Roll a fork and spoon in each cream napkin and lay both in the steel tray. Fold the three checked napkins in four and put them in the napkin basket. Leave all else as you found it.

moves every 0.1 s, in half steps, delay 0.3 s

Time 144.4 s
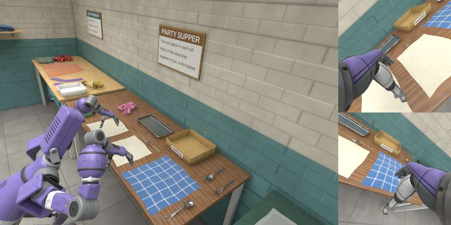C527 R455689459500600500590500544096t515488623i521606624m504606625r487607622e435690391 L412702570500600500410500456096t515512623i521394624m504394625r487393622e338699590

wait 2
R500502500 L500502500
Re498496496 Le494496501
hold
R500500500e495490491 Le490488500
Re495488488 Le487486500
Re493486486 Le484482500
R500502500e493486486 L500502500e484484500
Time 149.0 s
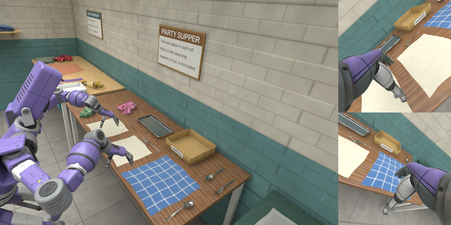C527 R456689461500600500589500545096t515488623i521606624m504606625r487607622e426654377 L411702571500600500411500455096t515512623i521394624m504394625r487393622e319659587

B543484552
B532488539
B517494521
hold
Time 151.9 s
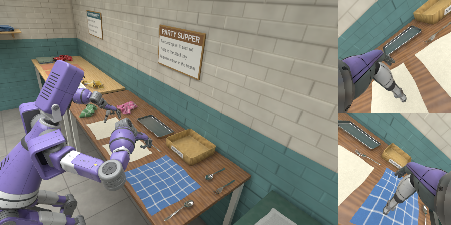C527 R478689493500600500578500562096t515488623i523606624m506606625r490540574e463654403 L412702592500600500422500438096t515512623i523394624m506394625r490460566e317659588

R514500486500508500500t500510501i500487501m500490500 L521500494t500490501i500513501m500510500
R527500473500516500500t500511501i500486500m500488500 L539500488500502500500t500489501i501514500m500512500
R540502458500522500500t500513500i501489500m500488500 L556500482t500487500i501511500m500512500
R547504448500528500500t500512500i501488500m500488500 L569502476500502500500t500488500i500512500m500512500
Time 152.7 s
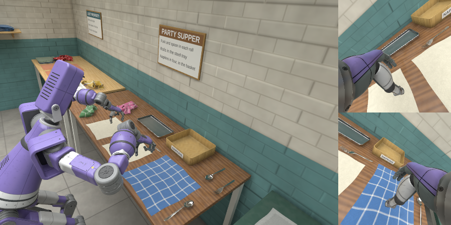C527 R487690483500600500588500547064t515507624i524583625m506587625r490540566e460655396 L425702588500600500421500439063t515493624i524417625m506413625r490460566e334660589

R551508446498534499500t500508500i500496500m500495500 L573504474501504498500t500492500i500504500m500505500
R549510450500532500500t500503500m500496500 L569506476t500497500m500504500
R546512450500532500500t500503500i500498500 L566504476500502500500t500497500i500502500
R547512448500534500500t500503499i500497499m500496499r500500499 L566506476501504498500t500497499i500503499m500504499
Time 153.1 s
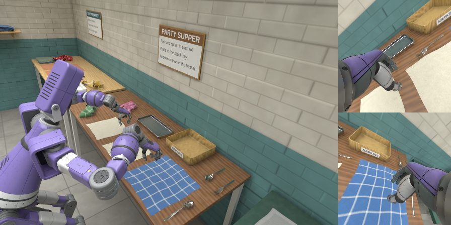C527 R498691472500600500597500524037t515520624i524571625m506572625r490540566e457656392 L441703582500600500419500441036t515480624i524429625m506428625r490460566e350659587

R548514451500534500500t500501500i500499500m500499500 L563506477501504498500t500499500i500501500m501501500
R545516454498534499500 L560508477
R542516455498532499500 L557508477500504500500e554498475
R541518456498532499500i500501500r500500501 L553510479i500499500e546498475
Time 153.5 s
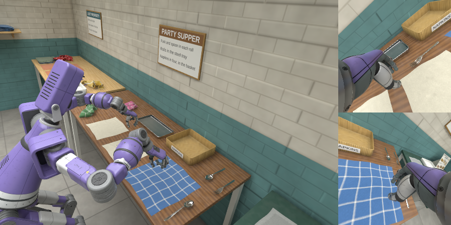C527 R508693461499600500600501500029t515525624i524568625m507569625r490540566e456657391 L455704577500600500418500443028t515475624i524432625m506432625r490460566e363660583

R541520456500534500500 L553508479501504498500
R540520460501534498500e506498508 L551510479
R540522460500534500500e507498511 L548514480498502499500
R537522461498532499500e508500512 L546514478498504499500
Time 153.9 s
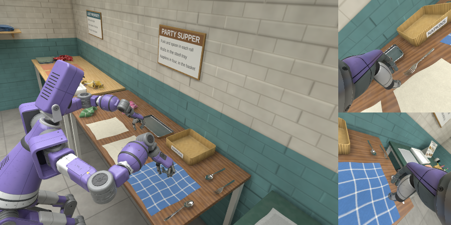C527 R517697451500600500597500476030t515524624i524569625m507569625r490540566e457658391 L467706573499600500417500445030t515476624i524431625m507431625r490460566e374661577

R536526462498532499500 L545514480
R536524462498532499500 L542514480501502498500
R535528464500532500500 L539514480501504498500
R533530465500534500500 L539518480
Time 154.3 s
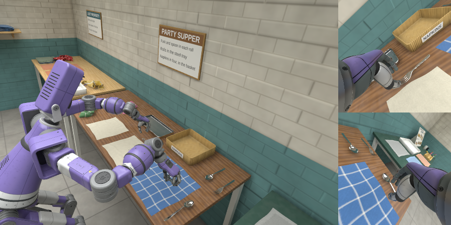C527 R526702443500600500588500453031t515524624i524570625m507569625r490540566e459658394 L477709568500600499415499447030t515476624i524430625m507431625r490460566e383662571

R532530467501532498500 L537518484500502500500
R531538468498530499500 L532524483500502500500
R527550473498524499500 L527536483500504500500
R522556479500518500500 L521544486
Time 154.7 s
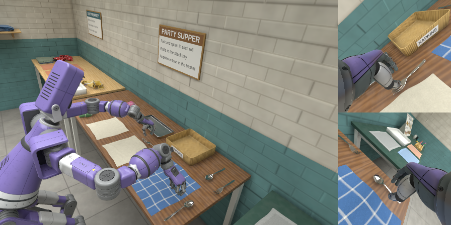C527 R533707435499600500575501433031t515524624i524570625m507569625r490540566e461660398 L485712564500600500414500448030t515476624i524430625m507431625r490460566e390664563

R514550486500512500500 L515540491501502498500
R508534491498508499500 L509526495
R504516495
L500502500500500500500
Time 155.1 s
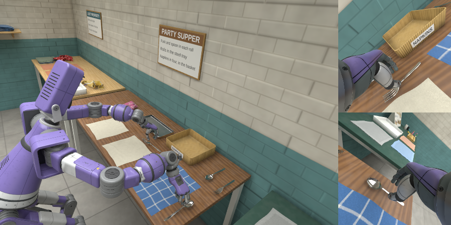C527 R538718430499600500563501422031t515524624i524570625m507569625r490540566e463663403 L491719561500600500413499450030t515476624i524430625m507431625r490460566e394668558

hold
hold
L500502500
R500506500 L500506500
R500510500 L500512500
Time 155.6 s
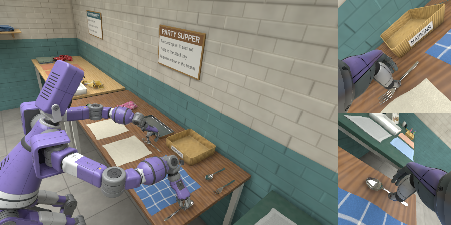C527 R539721429500600499561500421031t515524624i524570625m507569625r490540566e464663403 L491722561500600500413500451030t515476624i524430625m507431625r490460566e395669557

R500514500 L502512501
R500512500 L502512501
R500512500503500500500 L500512500
R500512500 L500512500
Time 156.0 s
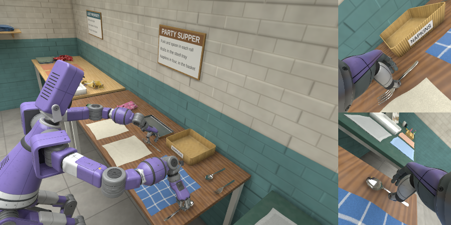C527 R539722429500600499561500421031t515524624i524570625m507569625r490540566e464664404 L491724561500600500413500451030t515476624i524430625m507431625r490460566e395670557

R498512499 L500512500e501498498
R500512500 L500512500
R500512500 L500510500
R500512500 L500512500
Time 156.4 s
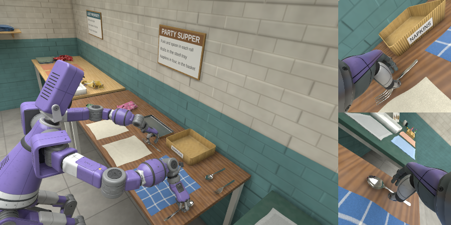C527 R539725429500600501561500421031t515524624i524570625m507569625r490540566e463665403 L491726561500600500413500451030t515476624i524430625m507431625r490460566e395671556

R500512500 L500512500
R500512500 L500512500
R500510500 L500512500
R500510500 L500512500
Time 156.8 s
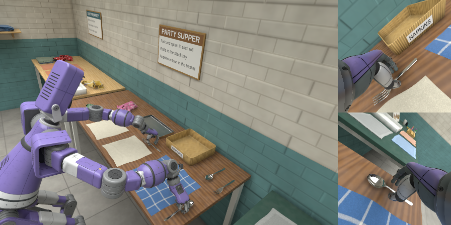C527 R539728429500600501561500421031t515524624i524570625m507569625r490540566e464665404 L491729561500600500413500451030t515476624i524430625m507431625r490460566e395672556

R500510500 L500510500
R500508500 L500508500
hold
hold
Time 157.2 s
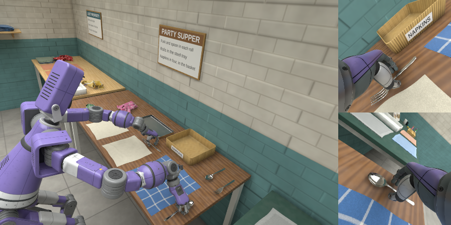C527 R539730429500600501561500421031t515524624i524570625m507569625r490540566e464666404 L491731561500600500413500451030t515476624i524430625m507431625r490460566e395673555

Lt500499500
hold
Rt500504500i500497500m500496500 Lt500496500i500503500m500504500
Rt500505500i500495500m500495500 Lt500495500i500505500m500505500
Rt500505500i500495500m500495500 Lt500494500m500505500
Rt500505500i500495500m500495500 Lt500495500i500505500m500505500
Rt500504500i500495500m500495500 Lt500495500i500505500m500505500
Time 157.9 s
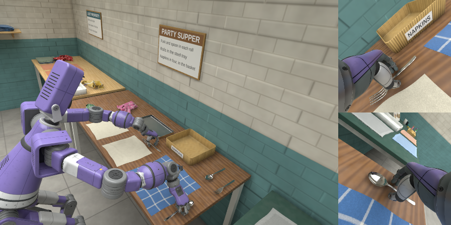C527 R539730429500600501561500421027t515526624i524568625m507567625r490540566e464666404 L491731561500600500413500451027t515475625i524432625m507433625r490460566e395673555

Rt500504500i500495500m500495500 Lt500494500i500505500m500505500
Rt500505500i500495500m500494500 Lt500494500i500505500m500506500
Rt500505500i500495500m500494500 Lt500493499i500505500m500506500
Rt500505500i500495500m500494500 Lt500493499i500505500m500506500
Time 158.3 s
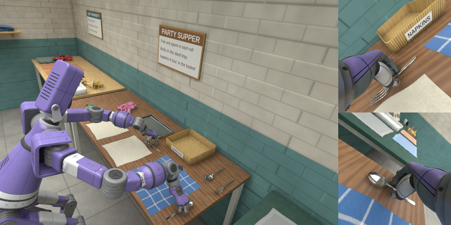C527 R539730429500600501561500421014t515532624i524561625m507560626r490540566e464666404 L491731561500600500413500451016t515470625i524439625m507440625r490460566e395673555

Rt500505500i500494500m500494500 Lt500498500i500502500m500503500
Rt499500500i500494500m500500499 Lt501493498i499503499m499502499r500500499
Rt500506498i499498499m499496498r500500499 Lt501488496i498506497m499503497r500500497
Rt501513495i498497497m499494496r500500497 Lt501484494i498507496m499505496
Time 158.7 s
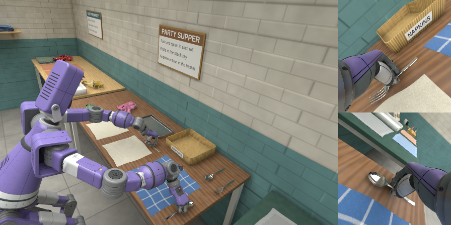C527 R539730429500600501561500421004t515536625i524555626m507555626r490540566e464666404 L491731561500600500413500451006t515466625i524443626m507447626r490460566e395673555

Rt502517494i498497497m499492496 Lt501486495i499507497r500500497
Rt501513495i499496498r500500497 Lt501486495m500507497r500500497
Rr500500497
Rr500500497 Lr500500497
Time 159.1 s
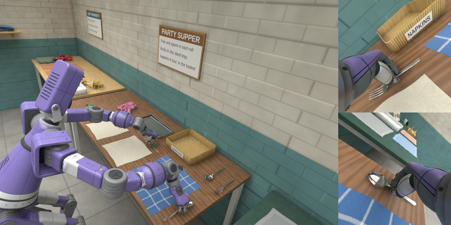C527 R539730429500600501561500421000t516542623i523552624m506551624r490540564e464666404 L491731561500600500413500451003t515463624i523444625m506447625r490460563e395673555

Rt500504499i499498499m500498499r500500497
Rt500501500i500499500m500499500r500500497 Lr500499497
Rt500501500r500501498
hold
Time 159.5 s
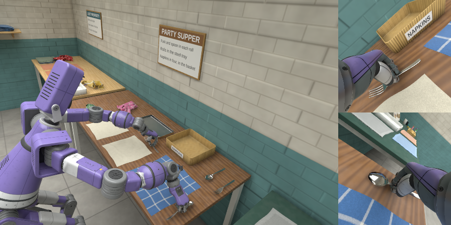C527 R539730429500600501561500421000t516544622i523552624m506550624r490540561e464666404 L491731561500600500413500451003t515463624i524444625m507447625r490460560e395673555

Rr500502499 Lr500499499
hold
hold
Lr500499499
hold
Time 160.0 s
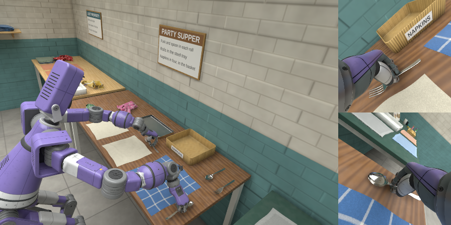C527 R539730429500600501561500421000t516542623i524552625m506550624r490543557e464666404 L491731561500600500413500451003t515463624i524444625m507447625r490458556e395673555

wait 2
R498498499t500498500i500502500m500503500r500499503
Rt500492501i501508501m500510501r500498506
R498498499t499488501i501511501m500513501r500498507
R499498502i500509500r500499505
R500498500498500499500r500500503
R500498500
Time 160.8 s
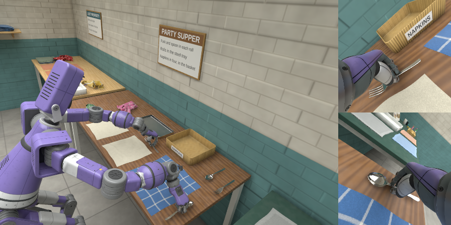C527 R539730429500600501561500421010t515535624i524560626m506559625r490541563e463666404 L491731561500600500413500451003t515463624i524444625m507447625r490457556e395673555

hold
hold
hold
Rt500505500i500496500m500495500
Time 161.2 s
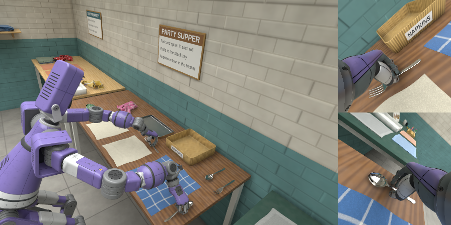C527 R539730429501600500561500421019t515530624i524564625m506564625r490540566e463666404 L491731561500600500413500451003t515463624i524444625m507447625r490457556e395673555

hold
Rt500505500i500496500m500495500
Rt500504500i500496500m500495500
Rt500504500i500496500m500495500
Rt500504500i500496500m500495500
Rt500499500i500495500m500500499
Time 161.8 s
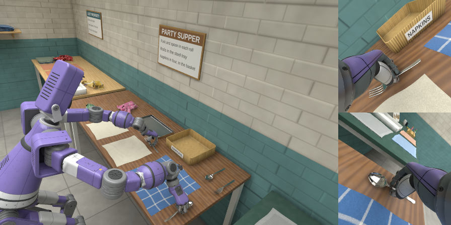C527 R539730429501600500561500421009t515535624i524560625m506558625r490541566e463666404 L491731561500600500413500451003t515463624i524444625m507447625r490457556e395673555

Ri500495500m500500499
Ri500495500
Rt501507498i499500499m500497499r500500499
Rt501513496i499499498m500495498r500500497 Lt502487496m499508496
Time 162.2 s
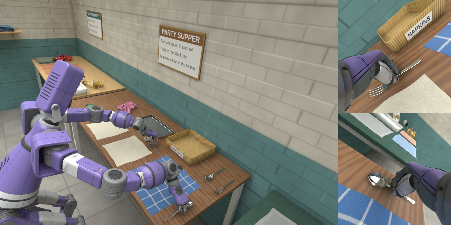C527 R538729429501600500561500421005t515536625i524555626m506556625r490541566e463666404 L491731561500600500413500451003t515463624i524444625m507447625r490457556e395673555

Rt501513496i499498498m500495498
Ri499496498r500500497
Rt501509498m500494498r500500497
Rr500500497
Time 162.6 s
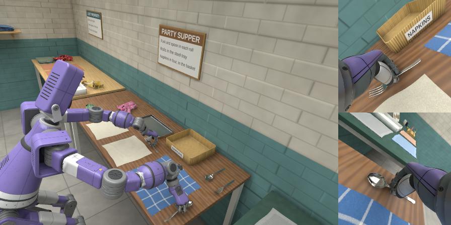C527 R538730429501600500561500421002t515538624i524555625m506555625r490541564e463666404 L491731561500600500413500451003t515463624i524444625m507447625r490457556e395673555

Rt501509497r500500497
hold
Rt501510497i499496499r500501497
hold
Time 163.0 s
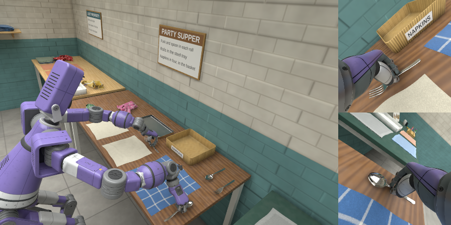C527 R538729429501600500561500421002t515538624i524554625m507555625r490541560e463666404 L491731561500600500413500451003t515463624i524444625m507447625r490457556e395673555

hold
Rm499494497r499501499
hold
hold
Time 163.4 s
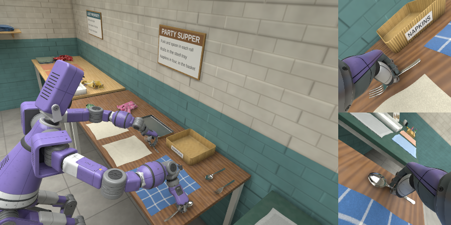C527 R538729429501600500561500421002t515538624i524554625m507555625r490542557e463666404 L491731561500600500413500451003t515463624i524444625m507447625r490457556e395673555

R500484500 L500484500
R499466502500500503500 L499466502
R493450512500492503500t501506498r500501499 L491450508
R482446529499482502500t501504498m500498499r500501500 L480446518
R467446556500476500500t501506498 L465448536502498501500
R465458559500480500500i499497499 L464460538
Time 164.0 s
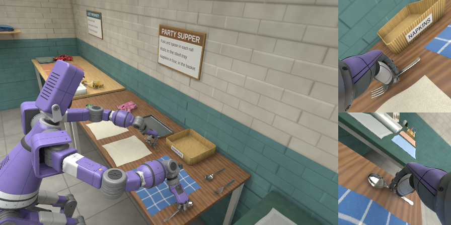C527 R538725429500600500561500421000t515543623i523552625m506551624r489542556e463664403 L491727561500600500413500451003t515464624i524444625m507447625r490457556e394671558

R479480535 L479480522
Rr500500499 L496496505499500502500
R501502498
Rt500501500i500499500m500500501
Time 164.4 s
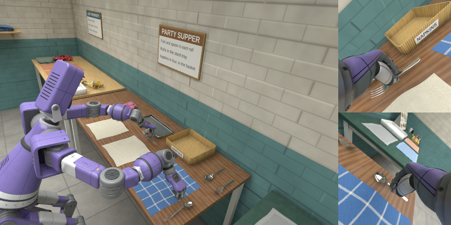C527 R532715439500600500572500431000t515543623i523552625m506551624r489543556e462662401 L485717567500600501414500450003t515464624i524444625m507447625r490457556e388667565

R500500500500498500500t500499500i501500500r500499502 L499500502
Rt500501500i500499500r501499503
R500500500500500500500r501499503
Rt500503499m500499499r500499502
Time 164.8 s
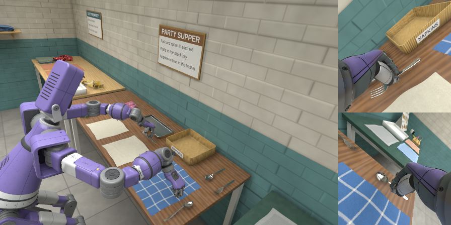C527 R532715439499600500572500431000t515542623i523553625m506552625r489543555e463662401 L485717567499600500414500450003t515464624i524444625m507447625r490457556e389667565

R500500500t500502500r500499502
R505502494t500499500i500501500m500501500r500499502
R510504485501504498500t500494501i500506501m500506501r500499504
R513510475503508497500t500489501i501510501m500511501r500499505
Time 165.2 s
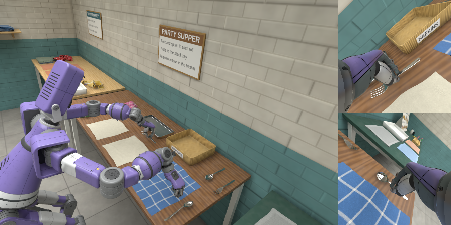C527 R532715439500600500573500431000t515542624i523553625m506552624r490541559e462662401 L485718567499600500414500450003t515464624i524444625m507447625r490457556e389667565

R517514470503510497500t500489500i500510500m500511500r500499505
R518520468504510495500r500500503
R517524470504512495500
R513530475504512495500
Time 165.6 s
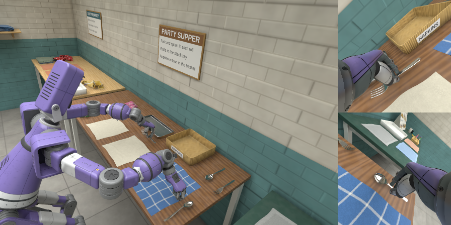C527 R535717435501600501569500428014t515533625i524562626m506562625r490540565e462663400 L485718567499600500414500450003t515464624i524444625m507447625r490457556e389667565

R510534482504510495500
R506538489503508497500
R502536494
R500530497501502498500
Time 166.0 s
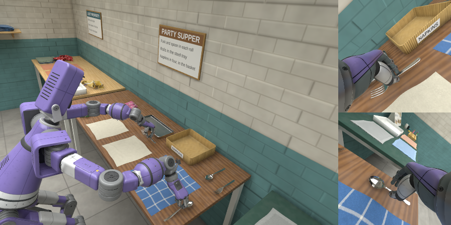C527 R538723430504600504563500423020t515530624i523565625m506565625r490540566e462664400 L485718567499600500414500450003t515464624i524444625m507447625r490457556e389667565

R500520500
R500512500
hold
hold
